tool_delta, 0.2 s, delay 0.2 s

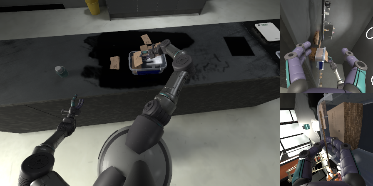R 11 587 536, -83 55 8, 55 84 1, 0, tips 0 -7 96, 8 3 97, -8 3 97. L -349 615 252, 15 3 99, 0 -100 3, 55, tips 0 34 96, 8 -33 97, -8 -32 97. Camera 700, 0 91 42, 100 0 0

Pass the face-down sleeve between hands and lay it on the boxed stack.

R500505503500500500500t500509496i500494497m500493497 L500500500500500500501t500500500i500501500m500499500
